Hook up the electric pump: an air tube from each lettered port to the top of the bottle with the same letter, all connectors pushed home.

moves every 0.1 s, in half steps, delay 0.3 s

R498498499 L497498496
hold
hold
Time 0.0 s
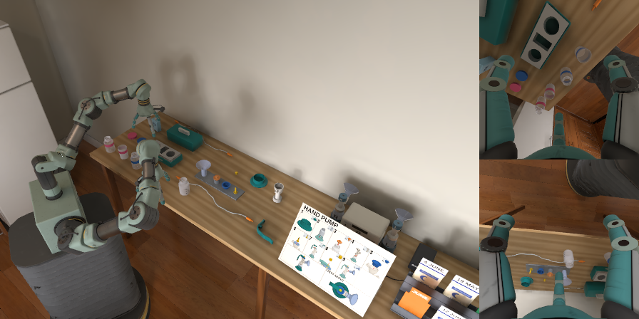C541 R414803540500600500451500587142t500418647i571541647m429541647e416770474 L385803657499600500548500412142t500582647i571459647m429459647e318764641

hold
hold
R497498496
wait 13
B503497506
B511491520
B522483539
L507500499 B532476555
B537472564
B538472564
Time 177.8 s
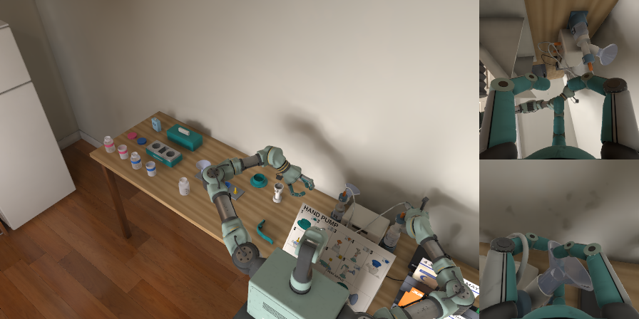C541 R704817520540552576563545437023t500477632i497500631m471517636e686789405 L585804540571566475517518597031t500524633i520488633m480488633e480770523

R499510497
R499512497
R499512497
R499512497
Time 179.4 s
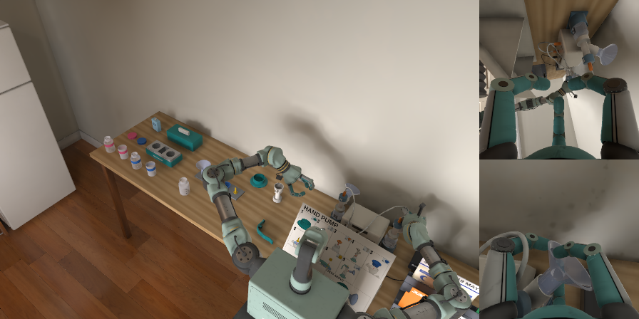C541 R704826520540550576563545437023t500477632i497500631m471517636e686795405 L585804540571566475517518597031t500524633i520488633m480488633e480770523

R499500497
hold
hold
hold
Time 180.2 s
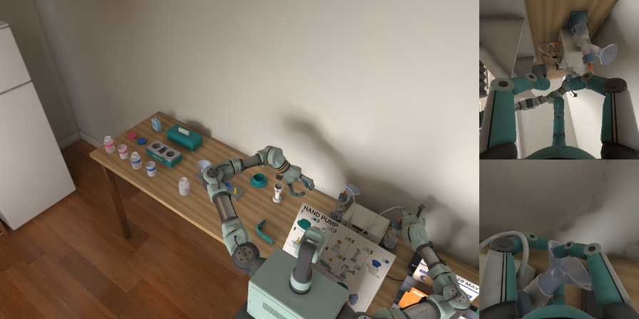C541 R704827521540551576563545437023t500477632i497500631m471517635e685797405 L585804540571566475517518597031t500524633i520488633m480488633e480770523

Rt500480510i535520512m489505510
Rt500484504i522512504m491504506
Rm495502503
Rt500498498
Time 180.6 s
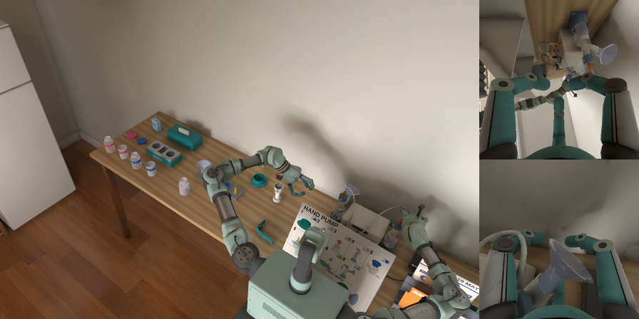C541 R704827521540551576563545437052t500464644i523514645m466521644e685797405 L585803540571566475517518597031t500524633i520488633m480488633e480770523

Rt500502497
Rt500503498m500499500
Rt500502499m501498499
Rt500502500
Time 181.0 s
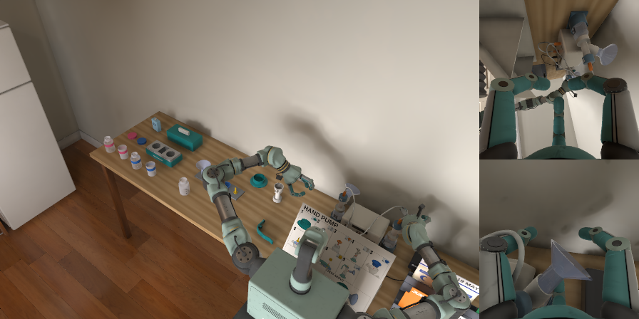C541 R704827521540551576563545437076t500454645i538522646m459524648e685796405 L585804540571566475517518597031t500524633i520488633m480488633e480770523

Rt500502501m501498499
Rm501498499
Rt500501501
Rt500500501m501499499
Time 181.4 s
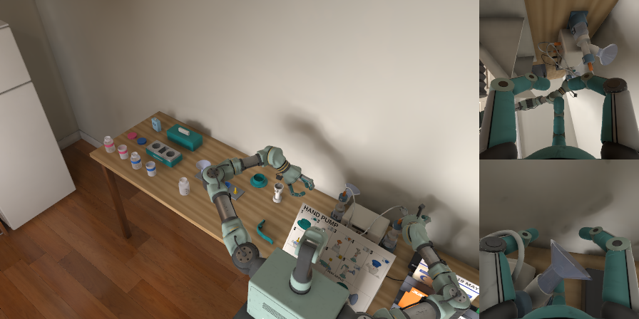C541 R704827521540551576563545437073t500456644i538522646m460523648e685797405 L585804540571566475517518597031t500524633i520488633m480488633e480770523

Rt500500501
R501500494492496498500t500500501
R500502491483494498500t500500501
R501504489471490499500t500500501
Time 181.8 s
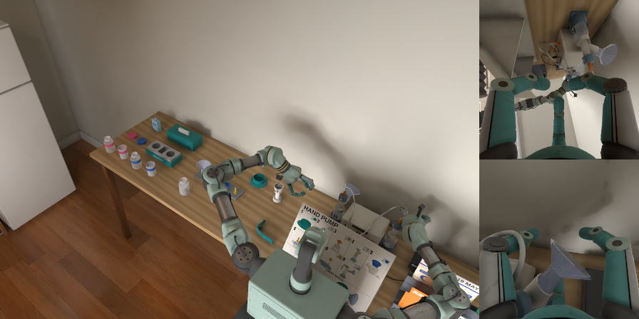C541 R704827521540551576563545437071t500457645i538522646m462522647e685797405 L585804540571566475517518597031t500524633i520488633m480488633e480770523

R500504487463488498500
R499504484458486500500
R496502485456486499500
R496502485455486500500
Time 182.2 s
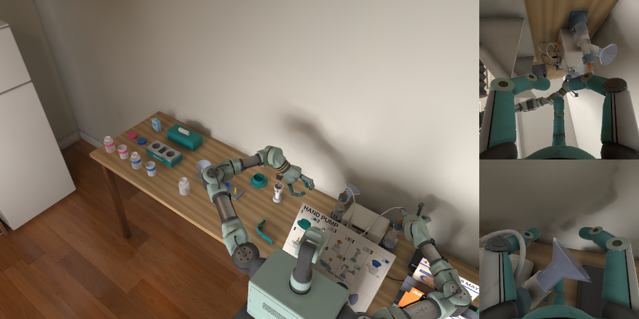C541 R704828519537559572565538435071t500457647i538522646m462521646e685793406 L585803540571566475517518597031t500524633i520488633m480488633e480770523

R496500485455486500500
R494492484457484501500
R490484484460484500500t500499500
R485472486470482499500
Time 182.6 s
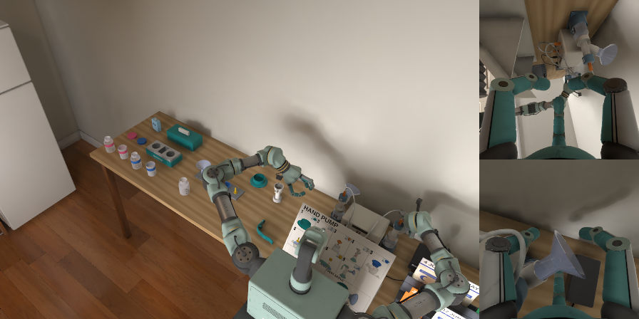C541 R703830517532576557571521433071t500457647i538522646m462521646e683784411 L585804540571566475517518597031t500524633i520488633m480488633e480770523

R481464489482482496500 L500496496
R478460491495478491500
R473460496504476487500
R470466499509470482500
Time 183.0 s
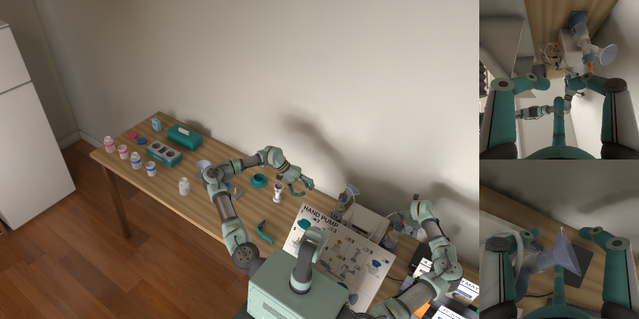C541 R701828515527587542577507437071t500456647i538522646m462521646e679777419 L585804540571566475517518597031t500524633i520488633m480488633e480770523

R467472499508468479500
R463484502499464479500
R460494500491464482500
R462504497478468489500
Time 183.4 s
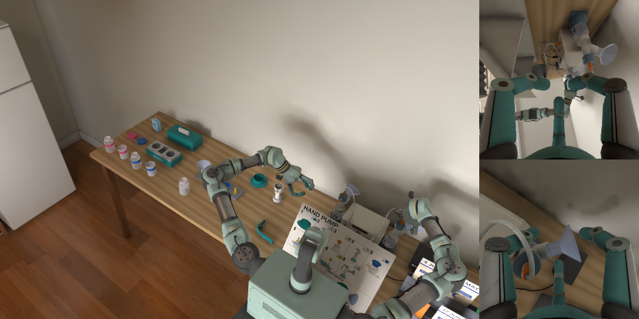C541 R697822514527584547586501449072t500456647i538522646m462521646e680773416 L585803540571566475517518597031t500524633i520488633m480488633e480770523

R461512492470472497500
R468518489463474502500
R470520483462476506500
R476522481462476506500
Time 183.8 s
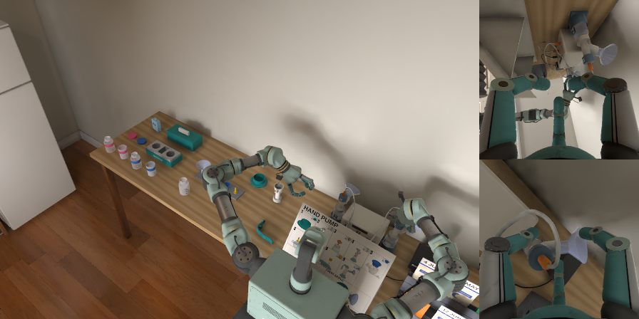C541 R691821515526585547594490467072t500456647i538522646m462521646e680771416 L585803540571566475517518597031t500524633i520488633m480488633e480770523

R479520479462476506500
R483518481467478504500
R487514485473480505500
R492508489483488503500
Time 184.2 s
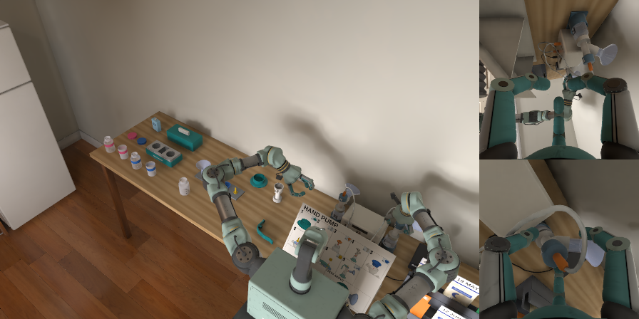C541 R686825512518594530598487484072t500456647i538522646m462521646e675768422 L585804540571566475517518597031t500524633i520488633m480488633e480770523

hold
R499500493
hold
hold
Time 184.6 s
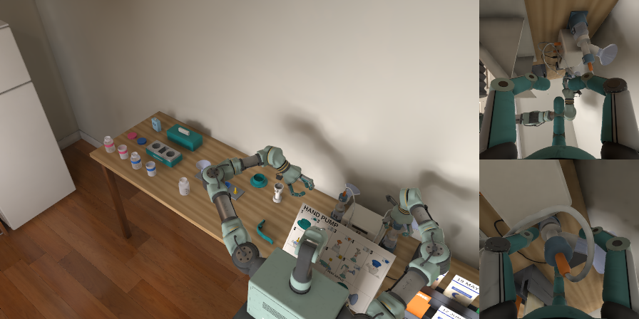C541 R683828510513598517599488496072t500456647i538522646m462521646e670767429 L585804540571566475517518597031t500524633i520488633m480488633e480770523

hold
hold
R499496497t500503497i498499497m502499497
R499494497t500508492i490495487m510495487
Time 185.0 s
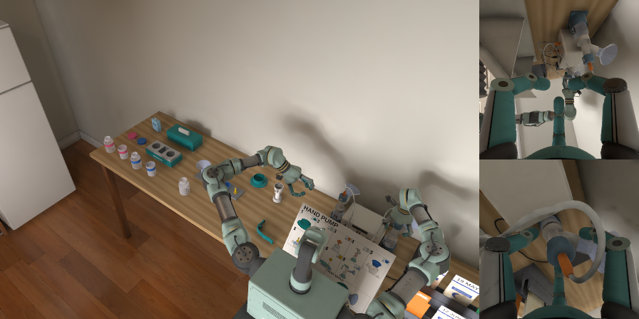C541 R683828510513598517599488496072t500456647i538522646m462521646e670767429 L585803540571566475517518597031t500524633i520488633m480488633e480770523

Rt500511488i490494487m510494487
Rt500511489i491495490m509495490
Rt500508494i491495497m509495497
Rm505497499
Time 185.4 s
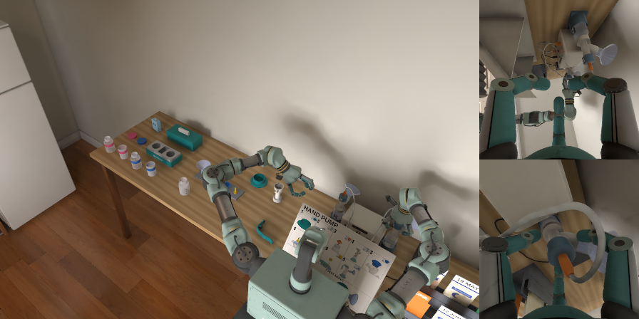C541 R683828510513598517599488496057t500462641i531518639m469518639e670767429 L585803540571566475517518597031t500524633i520488633m480488633e480770523

Rt500503499i498499500m502499500
R500498496t500505499i501501499m500501499
Rt500495502i496498498m503499499
Rt500496502i492496497m507497497
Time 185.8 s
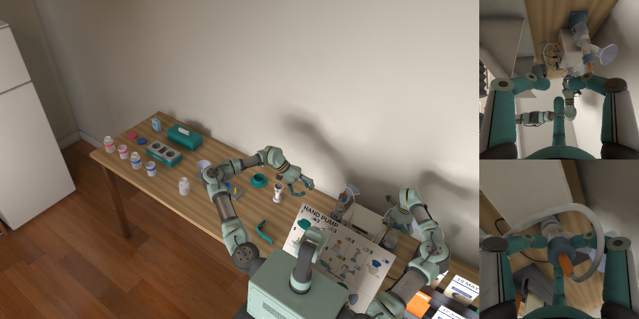C541 R683828510513598517599488496039t500472633i524513634m476513633e670767429 L585803540571566475517518597031t500524633i520488633m480488633e480770523

R502500496t500498500i490495495m509495496
Rt500505496i488494495m512495495
hold
hold
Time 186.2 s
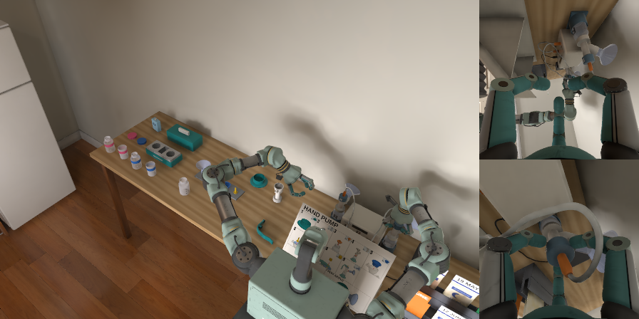C541 R683828510513598517599488496038t500470634i523512633m477512633e670767429 L585804540571566475517518597031t500524633i520488633m480488633e480770523

R497498496500490500500
R499498497500480500500
R499498497500466500500
R500498496502458501500
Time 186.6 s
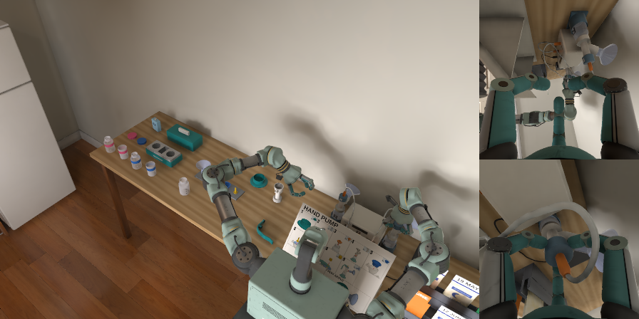C541 R684828510513598517599487496035t500472632i522509632m477510632e670767429 L585803540571566475517518597031t500524633i520488633m480488633e480770523

R500498496502454501500
R500498496502452501500
R499498497500454500500
R499498497500456500500
